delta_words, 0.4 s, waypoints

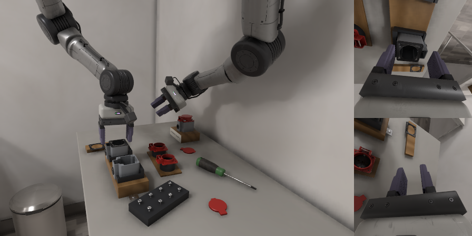R -66 222 816, -80 58 -15, -55 -62 55, 30. L -179 272 637, -5 100 -2, -90 -5 -43, 70. Base. Camera 372, 1 30 95, 100 -4 0

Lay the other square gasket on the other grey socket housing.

R right 0 tipaway 0 L left 44 up 5 away 43 ccw 2 tipright 1 close 11 B500500500
